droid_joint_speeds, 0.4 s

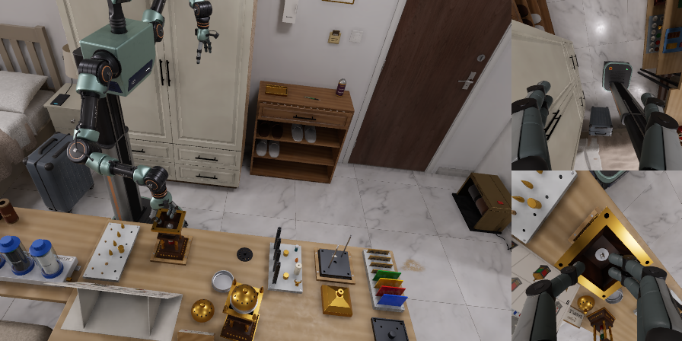R joints 5 46 86 49 -91 -60, 445 -497 235, 3 4 -100, 53 85 5, 34, tips 0 -26 146, 12 25 147, -12 25 147. L joints 14 125 138 -55 76 -51, 314 326 581, 0 0 -100, 0 -100 0, 126, tips 0 75 145, 12 -74 147, -12 -74 147. Torso joints 943. Base. Camera 938 -1327 1377, -12 73 -67, 97 24 9

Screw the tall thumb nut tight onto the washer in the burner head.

[-0.89, 0.86, 0.35, 0.77, 0.69, -0.21, 0.73, 0.000, 0.000, 0.000, 0.000, 0.000, 0.000, 0.000, 0.000, 0.000, -0.01, 0.00, -0.01, 0.00, 0.00, 0.00, 0.00, 0.000, 0.000, 0.000, 0.000, 0.000, 0.000, 0.000, 0.000, 0.000, 0.000, 0.000, 0.000, 0.000]
